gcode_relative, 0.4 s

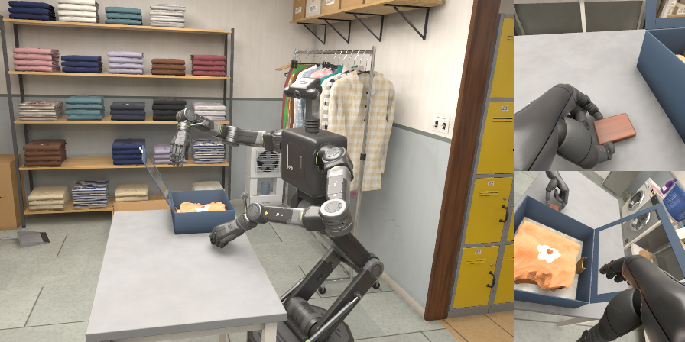R 480 -354 232, 0 1 -100, 50 87 0, 96, tips 15 -12 123, 21 105 124, 4 106 126, -13 106 121, -28 104 103. L 460 98 15, -2 -58 -81, -100 4 0, 22, tips 15 -20 124, 15 -71 125, 6 -44 71, -10 -40 63, -21 -39 57. Base. Camera 998 1548 713, -41 -87 -26, -91 42 4

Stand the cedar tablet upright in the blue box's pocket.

T2 G91 G1 X-0.1 Y0.3 Z20.3 A0.0 B0.0 C0.0 S7.1
T2 M100 (middle) 0.1 0.0 -3.0
T2 M100 (ring) 0.2 -0.6 -1.7
T2 M100 (little) -0.6 -1.1 -1.5
